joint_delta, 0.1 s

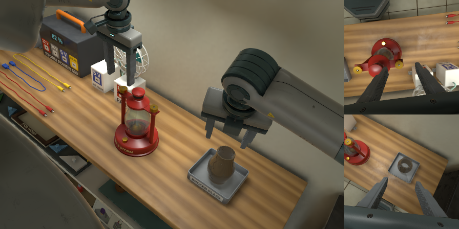R joints 88 28 -74 128 -106 97 74, 537 -44 292, 36 15 -92, 38 -92 0, 72. L joints 92 59 -86 112 -91 94 -124, 570 350 241, 7 3 -100, -6 100 2, 70. Torso joints 766. Camera 44 -220 793, 61 42 -67, 64 -76 11

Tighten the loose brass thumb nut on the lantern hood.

R500500500500500500501500 L527562517579468517618500
